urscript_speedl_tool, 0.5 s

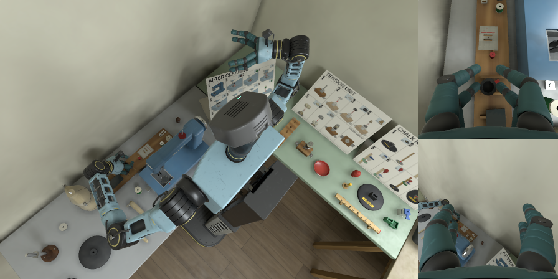R 167 675 628, -95 28 12, 9 -10 99, 112, tips 19 -66 131, 19 66 131, -19 66 131, -19 -66 131. L -273 1225 367, 38 82 42, 74 0 -67, 24, tips 19 20 131, 19 -20 131, -19 -22 132, -19 23 132. Base. Camera 1290, 11 92 38, 99 -12 0

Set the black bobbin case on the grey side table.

speedl(in_tool([0.000, 0.000, 0.001, 0.00, 0.00, 0.00]), a=5) # right
rq_move(0) # right
set_thumb([0.000, 0.000, 0.000]) # right
set_index([0.000, 0.000, 0.000]) # right
set_middle([0.000, 0.000, 0.000]) # right
set_ring([0.000, 0.000, 0.000]) # right
speedl(in_tool([0.004, 0.064, -0.027, -0.02, -0.05, 0.03]), a=5) # left
rq_move(201) # left
set_thumb([0.000, 0.000, 0.000]) # left
set_index([0.000, 0.000, 0.000]) # left
set_middle([0.000, 0.005, -0.001]) # left
set_ring([0.000, -0.005, -0.002]) # left
set_base([0.000, 0.000, 0.000])
